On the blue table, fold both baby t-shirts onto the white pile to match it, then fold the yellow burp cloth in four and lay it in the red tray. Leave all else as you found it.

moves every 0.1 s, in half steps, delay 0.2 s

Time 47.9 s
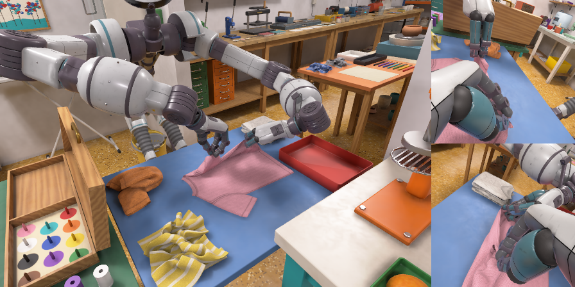C530 R491621442493599511584500554000t521557650i529568653m506568653e370532434 L530627477458567562584503554000t519446651i532433654m506431653e568593566

R515532479 L504514491
R513532482497500498500 L506514492
R510532485 L505516493
R508532489 L503514495
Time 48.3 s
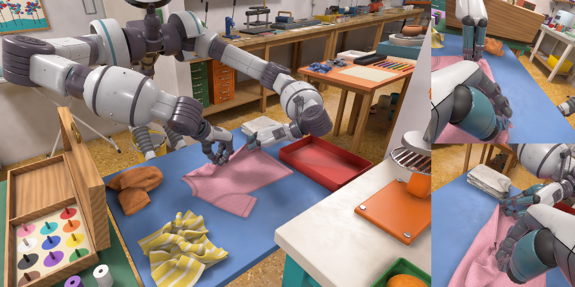C530 R495627437493599510585500553000t521557650i529568653m506568653e375535434 L532630474459567562584502554000t519446651i532433654m506431653e566594563

R507530490498500499500 L502512497
R505524493 L502510497
R502514497
hold
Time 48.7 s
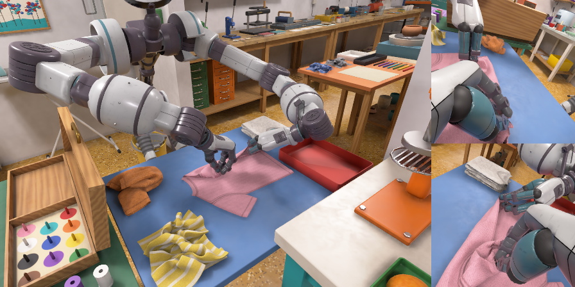C530 R496634435494599509584500554000t521557650i529568653m506568653e378540433 L532633473459567562584502554000t519446651i532433654m506431653e565595561

L500500500
hold
hold
hold
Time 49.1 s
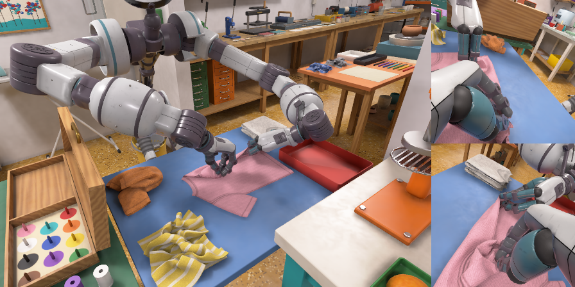C530 R496635435494599509584500554000t521557650i529568653m506568653e378541433 L532633473459567562584502554000t519446651i532433654m506431653e565595561

hold
Rt504524488 Lt507472487i497520491m501509496
Rt502513495i500489496m500495498 Lt505484494i497512495m500505498
Rt501496501i500498500m500501500 Lt503500500i498501499m500500499
Rt500488503i500503501m500504501 Lt503508502i498496501m500497501
Rt500487503 Lt504509502
Lt504509502i499497500m500498501
Rt500495501i500503501m500503501 Lt501505501i500497500m500498500
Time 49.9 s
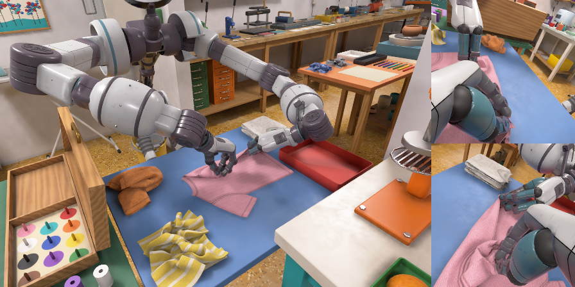C530 R496635435494599509584500554000t521550652i530569654m506570654e378541433 L532633473459567562584502554001t520451652i530430655m506430654e565595561

Rt500497500i500503500m500503500 Lt500503500i500496500m500497500
Ri500503500
Li500499500
Rt500498500i500502500m500502500 Lt499502500i500499500m500498500
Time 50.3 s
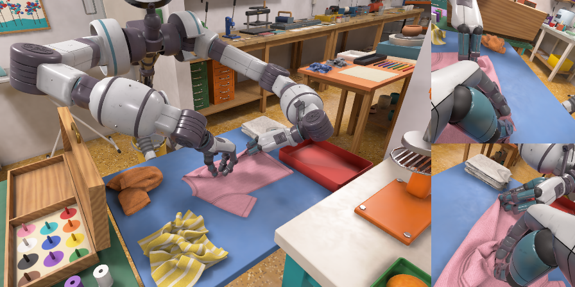C530 R496635435494599509584500554010t521542653i530573654m506573655e378541433 L532633473459567562584502554011t522458653i529426655m506427654e565595561

Rt500497500i500503500m500503500 Lt499503500i500497500m500497500
hold
Lt500502500
Rt500498500i500502500m500502500 Lt500502500m500498500
Rt500497500i500504500m500504500 Lt500503500i500497500m500496500
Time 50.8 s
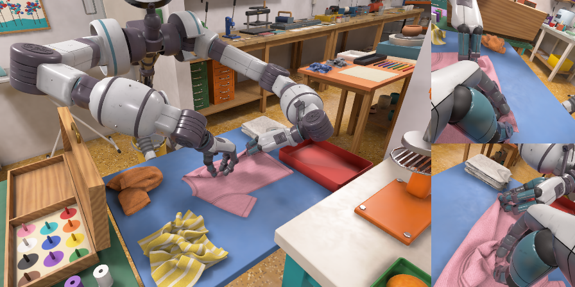C530 R496635435494599509584500554016t521540653i530576654m506576654e378541433 L532633473459567562584502554016t521460653i529423655m506424654e565595561

Rt500497500i500503500m500503500 Lt500503500m500497500
hold
hold
hold
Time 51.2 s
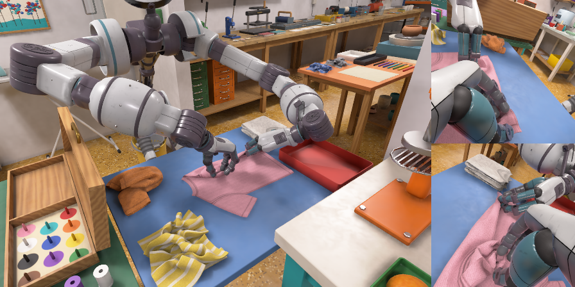C530 R496635435494599509584500554023t521536653i530580654m506580654e378541433 L532633473459567562584502554023t521464653i530420655m506420655e565595561

Rt500497500i500503500m500503500 Lt500502500i500498500m500498500
Lt500503500i500497500m500497500
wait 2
Lm500499500
hold
Rt501497500i500503500m500503500 Lt501502500i500498500m500498500
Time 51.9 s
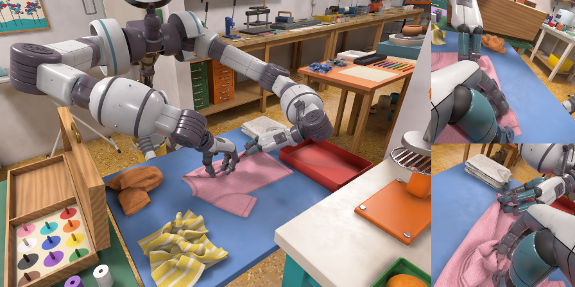C530 R496635435494599509584500554029t521533653i530583654m505583654e378541433 L532633473459567562584502554029t521467653i530417655m506417655e565595561

Lt501503500i500497500m500497500
hold
Lt500502500
Rt500499500
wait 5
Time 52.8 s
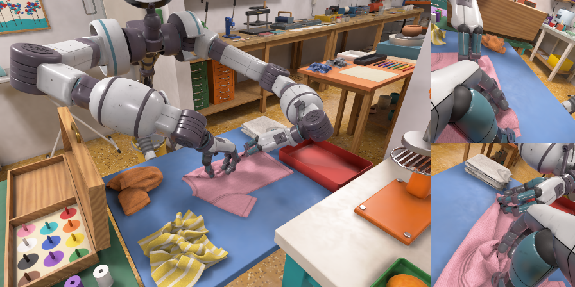C530 R496635435494599509584500554035t521530653i530586654m505586654e378541433 L532633473459567562584502554035t521470653i530414655m506414655e565595561

R503492495497500498500 L506494492495500497500
R507482490493500495500 L513488482489500495500
R509474487492502494500 L516480477483500490500e508474496
R510472485490504493500 L517476475480500486500
R512468486489506492500 L517472475475498483500
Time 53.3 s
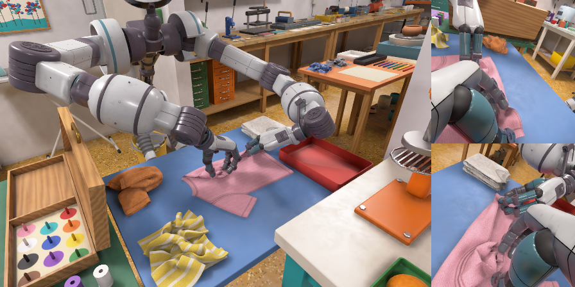C530 R498632433496600506585500553035t521530653i530586654m505586654e378539433 L534632470461571558584503554035t521470653i530414655m506414655e565594560

R511468488487508491500 L516472477474498482500
R509468487487510491500 L515470479472496480500
R509470487487512491500 L512470479472496480500
R507474490487510491500 L512472484474498482500
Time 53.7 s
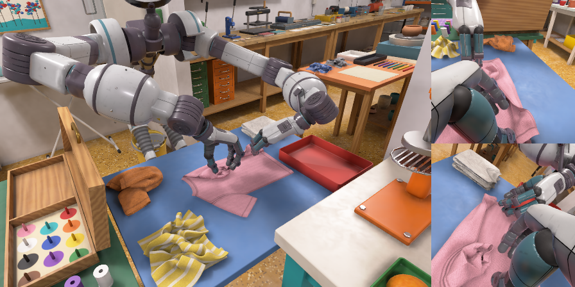C530 R500625430502600497587499549035t521530653i530586654m505586654e376534434 L538627465470585544584501554036t521470653i530414655m506414655e568588562

R506476495489508492500 L508474489477498484500
R503482495490508493500 L505480493480498486500e516484526
R504486498495506494500 L503484495484498488500
L501490498
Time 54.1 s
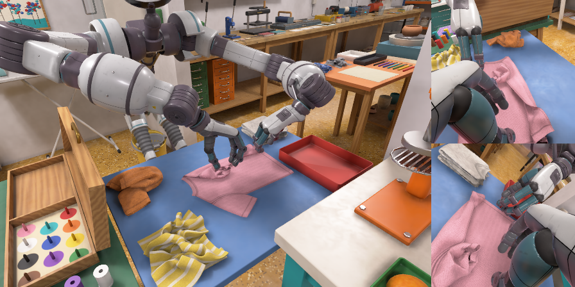C530 R502620427508599488590498543035t521530653i530586654m505586654e373528435 L541621461481594527583500556036t521470653i530414655m506414655e571585567

R500498500498500499500
hold
hold
hold
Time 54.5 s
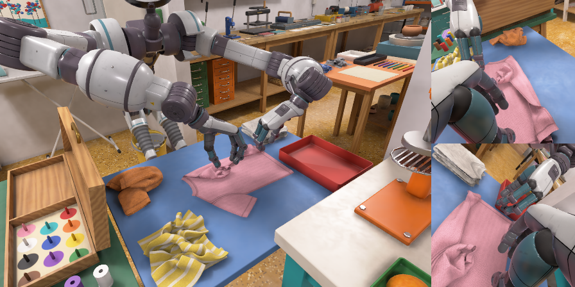C530 R502618427510598486591497541035t521530653i530586654m505586654e372525436 L541619460485596522583500556036t521470653i530414655m506414655e573583570

R498500499 L498500499
R495500497 L497502498 B500502500
R493502495 L493502495 B501504500
R492500497 L491500496 B501505500
R491500496 L489500495 B501507500
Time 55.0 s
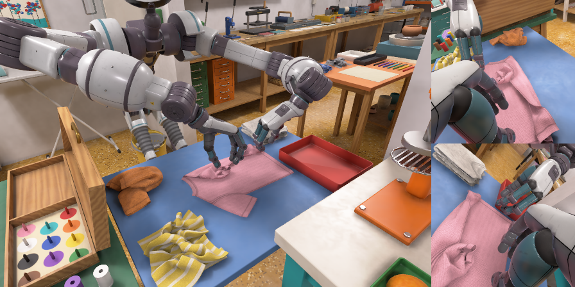C530 R502618427510598486591497541035t521530653i530586654m505586654e371525436 L541620460485596522583500556036t521470653i530414655m506414655e573583570

R486500492 L486500495 B501508500
R483500493 L482500495 B502509500
R481500492 L481500492 B502510500
R478500489 L478500489 B502512500
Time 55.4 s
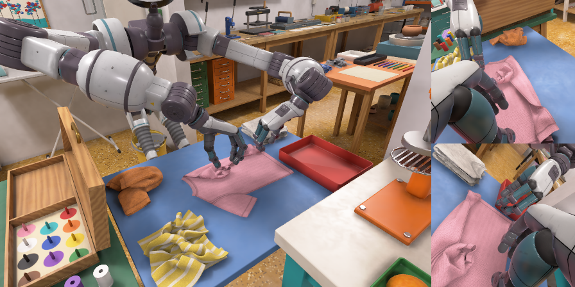C530 R502618427510598486591497541035t521530653i530586654m505586654e371526437 L541620460485596522583500556036t521470653i530414655m506414655e575583570

R476500488 L476500488 B503513500
R475498490 L475500490 B503513500
R474500489 L474500489 B503514500
R472502488 L472500488e497498490 B503515500
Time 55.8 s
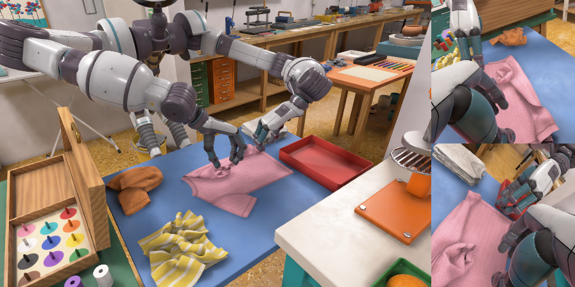C530 R502618427510598486591497541035t521530653i530586654m505586654e371526439 L541620460485596522583500556036t521470653i530414655m506414655e578584569

R472500488 L470500486e496496488 B503516500
R472500488 L471500489 B503516500
R470498486 L469498488 B503516500
R469500485 L469500485 B503516500
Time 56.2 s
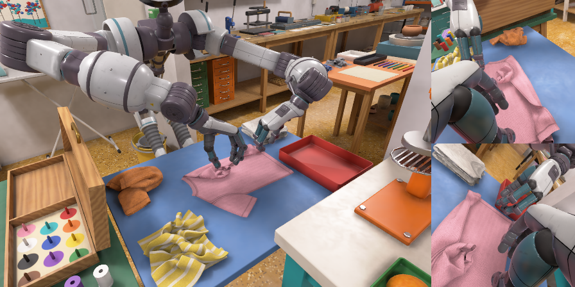C530 R502619427510598486591497541035t521530653i530586654m505586654e372528442 L541620460485596522583500556036t521470653i530414655m506414655e583584569

R469500485 L469500485 B503517500
R470500486 L469500485 B503517500
R470500486 L469500488 B503517500
R470500486 L471500489 B503516500
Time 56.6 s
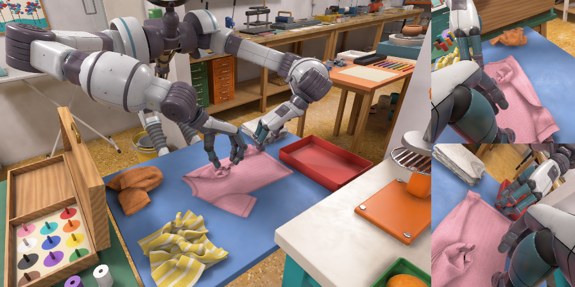C530 R502618427510598486591497541035t521530653i530586654m505586654e372529446 L541620460485596522583500556036t521470653i530414655m506414655e588585569

R470502486 L472500488 B503515500
R470500486 L470500486e493496485 B503515500
R472500488 L472500488 B503515500
R475500490 L475500490 B503514500
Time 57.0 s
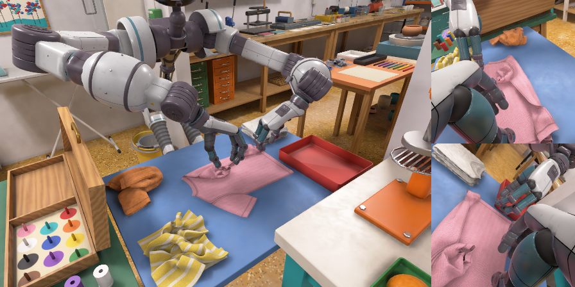C530 R502618427510598486591497541035t521530653i530586654m505586654e373531450 L541620460485596522583500556036t521470653i530414655m506414655e592585568

R477500491 L477500491 B502512500
R478500489 L478500489 B502511500
R480500491 L480500491498500499500 B502510500
R484500491 L483500493 B502509500
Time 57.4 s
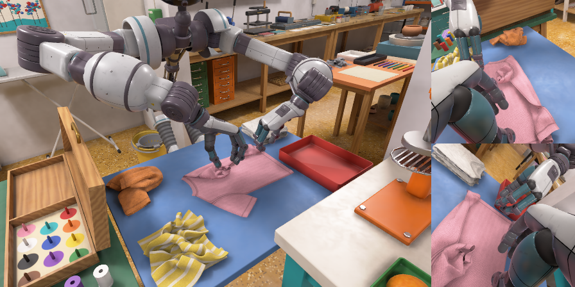C530 R503618427510598486591497541035t521530653i530586654m505586654e374532453 L541620460485596522583500556036t521470653i530414655m506414655e596585568

R487500494 L486500495 B501508500
R489500495 L489500495 B501507500
R488500496 L489500495 B501506500
R491500496 L491498496 B501504500
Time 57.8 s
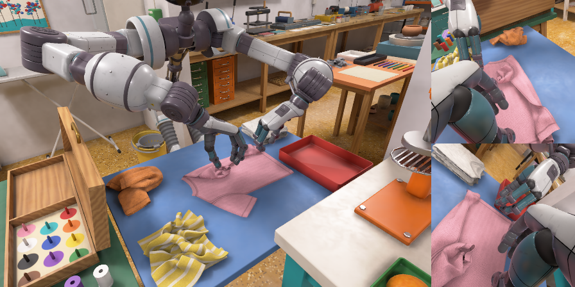C530 R503618427510599486591497541035t521530653i530586654m505586654e374533456 L541620460485597522583500556036t521470653i530414655m506414655e599586567

hold
L498500499
hold
hold
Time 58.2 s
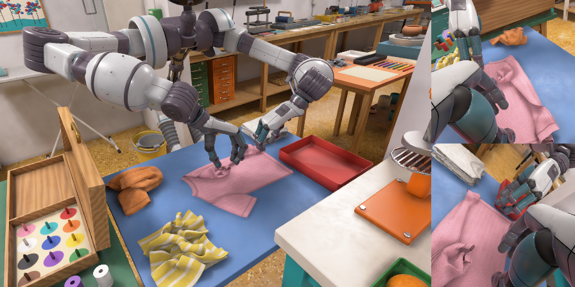C530 R502618427510599486591497541035t521530653i530586654m505586654e375533457 L541620460485597521583500556036t521470653i530414655m506414655e600586567

hold
Lt500499500i500501500m500501500
R498500503500506500500t500501500 L494500505498500499500
R494500505503512500500i500499500m500499500 L489500512495500497500t500498500i500502500m500502500
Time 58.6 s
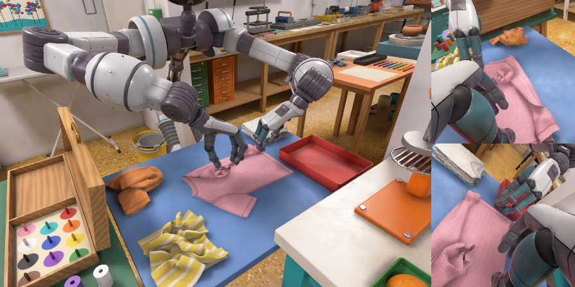C530 R502618427510599486591497541035t521530653i530586654m505586654e375533457 L541620460485597521583500556036t521470653i530414655m506414655e600586567

R490500510503518500500t500503500 L486498517493500495500t500497500i500502500m500501500
R489500512504520498500t500508498i500495499m500497499 L483498517492500494500t500492498i500506499m500503499
R488502511504524498500t500502500i500498500m500498500 L482498519490500493500t500498500i500502500m500503500
R486504512506526499500t500505499i500497499m500498499 L481500521490500493500t500494499i500505499m500503499
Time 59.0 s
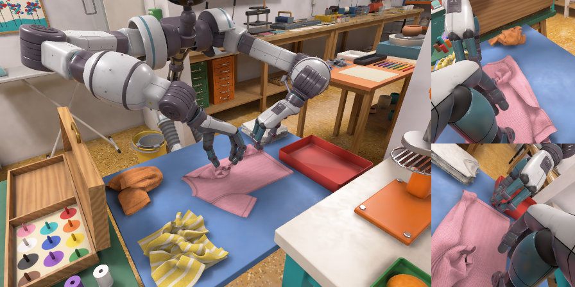C530 R501619428509599486595496532033t522532653i530585654m505585654e373532458 L539620462488598518583500556031t522468653i530416655m506416655e601586569

R485504514506528499500t500497501i500501501m500500501 L477500523489500495500t500503501i500500501m500500501
R484504516506530499500t500501501i500498501m500497501 L475500524489500492500t500499500i500503500m500503500
R482506515503532500500t500504500i500497500m500498500 L473500525487500491500t500498500m500504500
R481508516503534500500t500500501i500499500m500499500 L473500525487502491500t500494499i500505499m500502499e513496524
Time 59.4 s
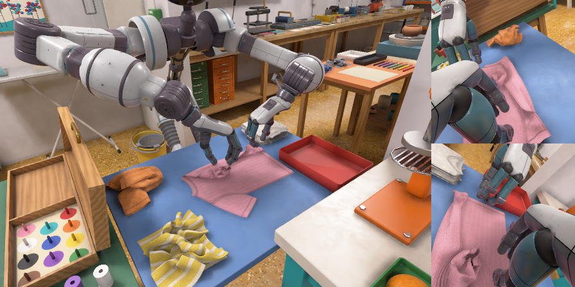C530 R498619431507599489599494512027t522535653i530583654m505583654e369527460 L534620466493599510583500556025t522464653i530420655m506418654e603587574

R481508516506534499500t500501500i500498500m500497500e497456515 L474502526489502492500t501484496i500511497m500504498e512496521
R481508516506534499500t500505498i500496499m500497499e498462513 L474500523489500495500t500500501i500502500m500502500e509498519
R480512518504534501500t500501500i500499500m500499500e492474511 L474506523492500497500t500501501i500500501m500503501
R482512519504534501500t500502500i500497500m500497500 L475510522495500497500t499503503i500498502
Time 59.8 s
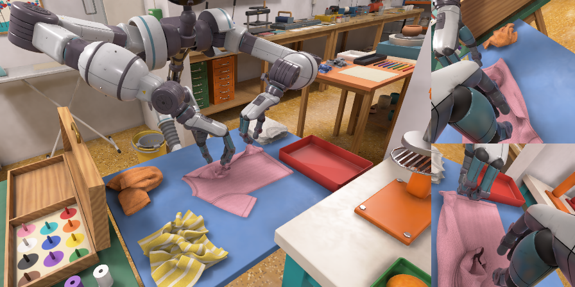C530 R494621435506599491599493488023t521536653i530580655m505580655e367518463 L529620472500600501583500556009t522455651i530428653m506422653e606586578

R483516517504534501500t500504499i500497499m500498499 L475518519497500498500t500501500i500499500m500499500
R482518515503532500500t500499500i500500501m500499500 L476520517497500498500t501490497i500507498m500503499
R484518513503530500500t500499500i500501500 L476522517497500498500t500498500i500502500m500501500
R485518514503528500500t500505499i500496499m500498500 L480522515495500497500m500504501
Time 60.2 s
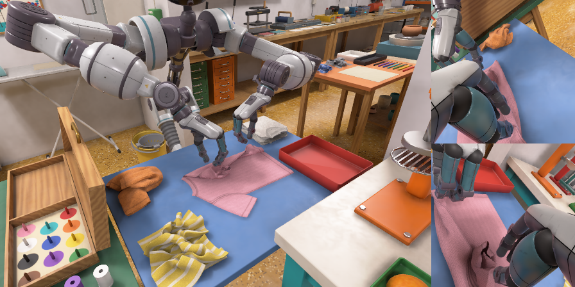C530 R490624439504600493593494463015t522541652i530576654m506577654e364518465 L524622476502600497583500556012t522458653i530426654m506424654e607588581

R487516515503524500500t500499501i500498500m500499500 L482522515t499502500i500499500m500500501
R488516511503522500500t500502501i500498501m500497501 L484520513497500498500t501491497i500507498m500504499
R489514509502520501500t500503500i500498500m500498500 L486518510t499500500i500501500m500502499
R491512509500516500500t502516495i500490497m501494498 L490516507498500499500t500496500i500502500m500503499
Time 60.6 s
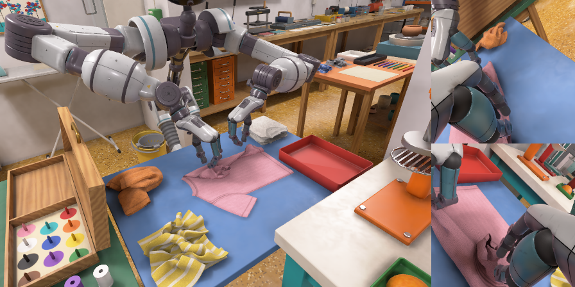C530 R487628442504600495584494446014t522541653i530575654m506576654e359526465 L519627479504600494583500556007t522455652i530429654m506426655e607590583

R495508507500508500500t500501500i500499500m500499500 Lt501491497i500505498m500504498
Rt499496501i500503501 Lt500503501i500498501m500500501
L500500500
hold
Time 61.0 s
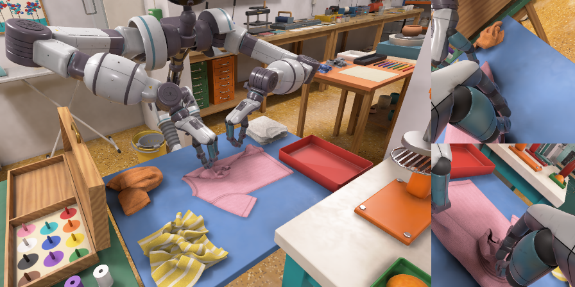C530 R486630443503600496578495438003t522548651i530570654m506573654e358529465 L518630480505600493583500556000t522448651i530433653m506431653e606592584

R500502500
R500512500
R500522500
R502528501
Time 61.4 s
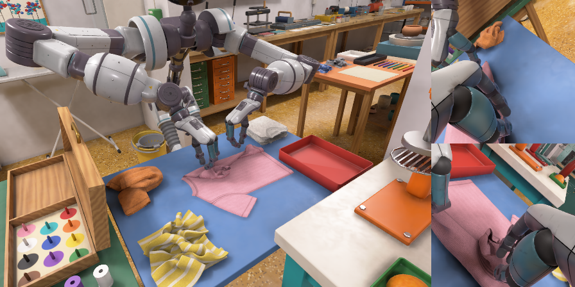C530 R486630443503600495579495438011t521542653i530574655m506574655e358529465 L518630480505600493583500556005t521455653i530429655m506429655e606592584

R502526501
R502516501
hold
R500500500
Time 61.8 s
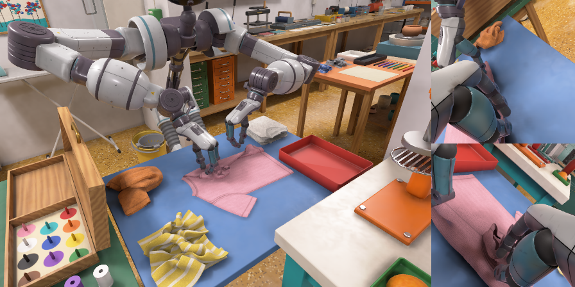C530 R486636444503600496579495438011t521542653i530574655m506574655e360531463 L518630480505600493583500556005t521455653i530429655m506429655e606592584

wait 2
R500502500
hold
R500504500
R500504500
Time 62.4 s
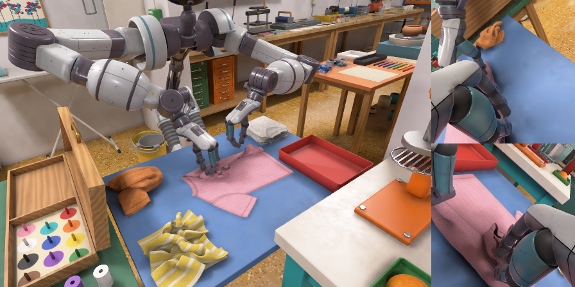C530 R486636444503600496579495438011t521542653i530574655m506574655e360531463 L518630480505600493583500556005t521455653i530429655m506429655e606592584

R500504500
R500504500
R500504500
R500504500
